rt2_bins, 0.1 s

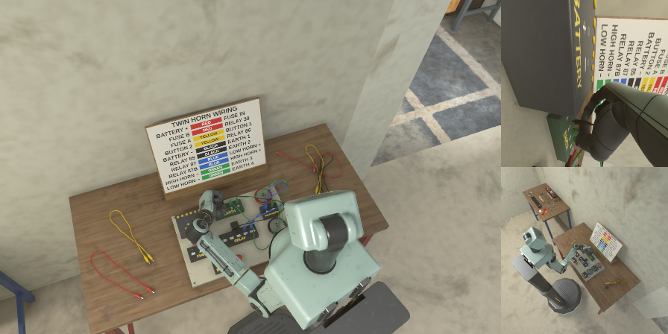R 587 -94 66, -5 -80 -60, 100 -9 4, 0, tips 23 43 129, 26 66 132, 8 54 76, -14 52 67. Base. Camera -137 315 1574, 45 -33 -83, -56 -83 3

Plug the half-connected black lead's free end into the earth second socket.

0 128 128 128 128 128 128 255 129 131 126 129 125 126 128 128 128 128 128 128 128 128 128
